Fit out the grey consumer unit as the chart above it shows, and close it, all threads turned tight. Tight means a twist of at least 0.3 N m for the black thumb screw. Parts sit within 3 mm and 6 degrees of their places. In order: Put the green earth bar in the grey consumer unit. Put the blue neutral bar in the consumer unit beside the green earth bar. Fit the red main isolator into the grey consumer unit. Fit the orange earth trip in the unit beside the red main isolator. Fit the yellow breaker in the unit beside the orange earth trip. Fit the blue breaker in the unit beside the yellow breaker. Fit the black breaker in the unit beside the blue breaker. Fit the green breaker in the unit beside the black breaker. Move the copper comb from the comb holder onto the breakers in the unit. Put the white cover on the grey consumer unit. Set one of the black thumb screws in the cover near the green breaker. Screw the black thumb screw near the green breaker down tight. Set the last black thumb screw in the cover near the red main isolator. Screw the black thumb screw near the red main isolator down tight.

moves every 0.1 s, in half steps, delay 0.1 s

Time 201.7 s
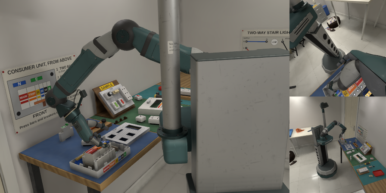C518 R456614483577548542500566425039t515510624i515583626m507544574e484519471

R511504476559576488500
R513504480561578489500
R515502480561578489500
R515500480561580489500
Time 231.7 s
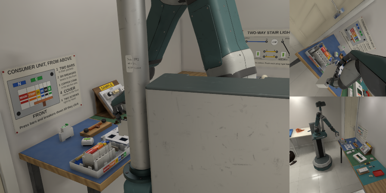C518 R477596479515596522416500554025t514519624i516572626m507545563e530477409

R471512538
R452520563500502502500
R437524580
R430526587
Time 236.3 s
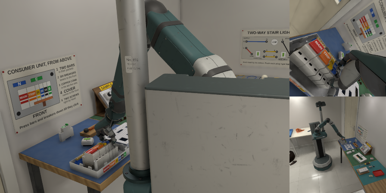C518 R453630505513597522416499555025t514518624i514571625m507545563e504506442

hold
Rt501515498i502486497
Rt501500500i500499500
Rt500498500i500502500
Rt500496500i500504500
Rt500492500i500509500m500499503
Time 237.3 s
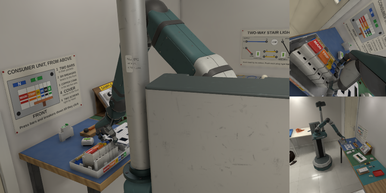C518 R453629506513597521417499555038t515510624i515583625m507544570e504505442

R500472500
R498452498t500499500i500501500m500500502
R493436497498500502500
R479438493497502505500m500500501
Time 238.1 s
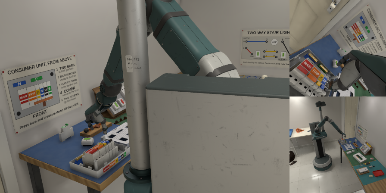C518 R440613501506599514419496559039t515510624i515584625m506544574e504499434

R394500449484510518500
R384498440483510521500
R381500430480510519500
R381500420479510519500
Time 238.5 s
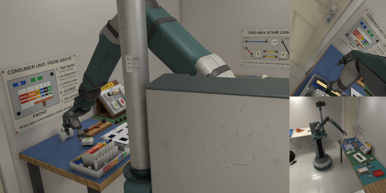C518 R416613487494600501424494565039t515510624i515584625m506544574e495503430

R385500413479510519500
R392500410480510517500
R403500413480508515500
R415500417482508513500
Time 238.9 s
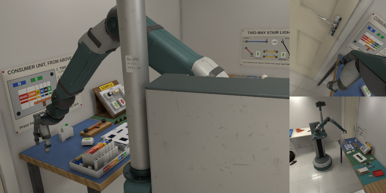C518 R395613471483598488429496571039t515510624i515584625m506544574e487508425

R429500425483506510500
R447500439487504508500
R465500456493502505500
R480500475497502505500
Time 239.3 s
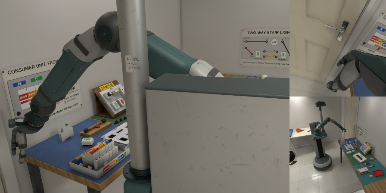C518 R380613455476594478433500574039t515510624i515584625m506544574e480512419

hold
hold
R500498500500500500500
hold
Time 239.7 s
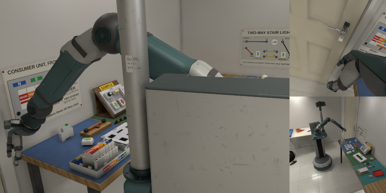C518 R379613454475594477433500574039t515510624i515584625m506544574e480513418

hold
B500500497
B500500491
B500500482
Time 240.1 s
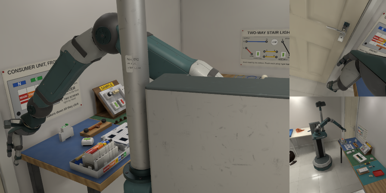C518 R380613454474594477433500575039t515510624i515584625m506544574e480513418

B500500472
R502500502 B500500462
B500500454
B500500446
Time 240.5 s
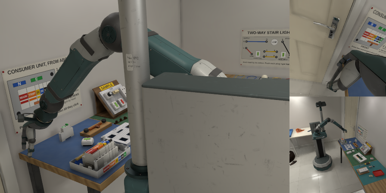C518 R390613472472594480442500582039t515510624i515584625m506544574e485513425

B500500440
R502500502 B500500434
B500500428
B500500424
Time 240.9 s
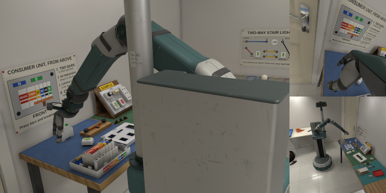C518 R412613500469594486459500591039t515510624i515584625m506544574e496513435

B500500421
B500500420
B500500419
B500500419
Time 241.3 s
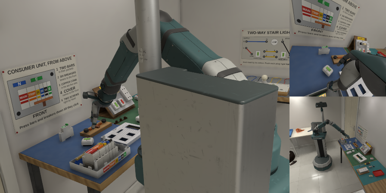C518 R445613527466594494482500598039t515510624i515584625m506544574e511513444

B500500421
B500500424
B500500428
B500500433
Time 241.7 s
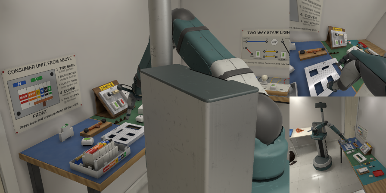C518 R478613543466594501503500600039t515510624i515584625m506544574e524513448

B500500439
B500500446
B500500454
B500500462
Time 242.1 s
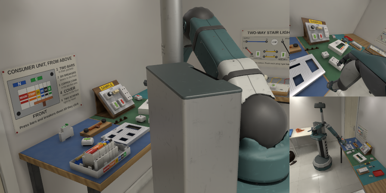C518 R511613552467594508522500598039t515510624i515584625m506544574e540513449

R498500500 B500500471
B500500481
B500500491
R498498498 B498500497
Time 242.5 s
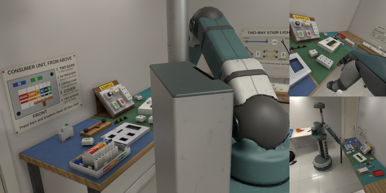C518 R522613553467594510528500596039t515510624i515584625m506544574e544513449

B494500499
B487500497
B480500495
B473500493
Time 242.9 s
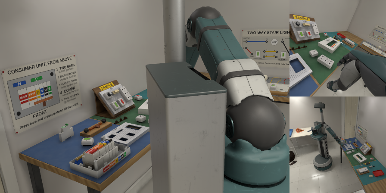C518 R518613553467594510529500596039t515510624i515584625m506544574e540513448

B467500492
R500500500 B461500490
B456500488
B451501487
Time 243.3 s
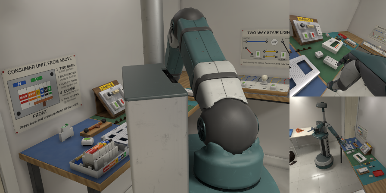C518 R509613551467594511531500595039t515510624i515584625m506544574e530513447

B446501486
B442501486
B438501486
B434501485
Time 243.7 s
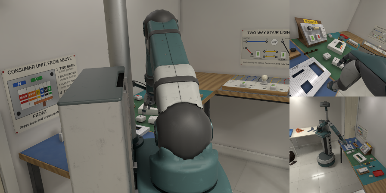C518 R492613550468594512535500594039t515510624i515584625m506544574e510513445

B432501484
B430501483
B428501482
B427501482
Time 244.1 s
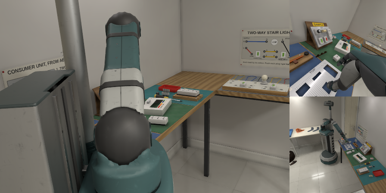C518 R471613549469594514540500592039t515510624i515584625m506544574e484513443

B427501482
B428501482
B429501482
B430501482
